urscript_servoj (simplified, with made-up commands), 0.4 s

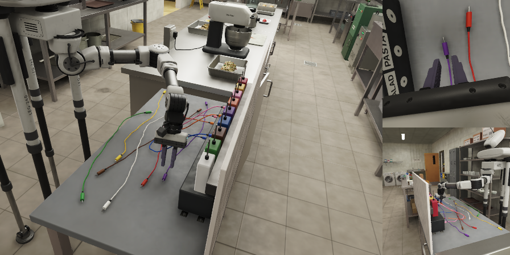R joints -44 90 96 106 83 64 24, 733 -154 47, 5 -36 -93, -99 -12 0, 23. Torso joints 666. Base. Camera 1002 -885 717, -22 81 -55, 95 31 9
servoj([-0.7715, 1.5763, 1.6826, 1.8508, 1.4535, 1.1140, 0.4115])
rq_move(203)
set_torso([0.666])
set_base([0.000, 0.000, 0.0000])

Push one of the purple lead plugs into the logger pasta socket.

servoj([-0.7772, 1.5541, 1.6817, 1.8504, 1.4578, 1.0890, 0.4236])
set_base([0.000, 0.000, -0.0001])
